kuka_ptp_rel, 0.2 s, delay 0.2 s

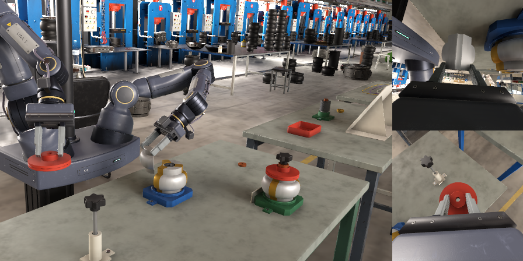R joints 34 -10 31 130 -64 39 78, 387 -350 206, 48 -41 -78, -65 -76 0, 39. L joints 49 59 71 115 -29 52 -72, 355 41 110, -25 -74 -62, 95 -31 -1, 58. Torso joints 519. Base. Camera 1200 -877 554, -56 78 -29, 80 60 6

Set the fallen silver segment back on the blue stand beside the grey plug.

R: GRIP(27.6)
L: PTP_REL {A1 0.49, A2 0.71, A3 -0.48, A4 0.04, A5 -0.34, A6 -0.26, A7 -0.83}
L: GRIP(46.5)
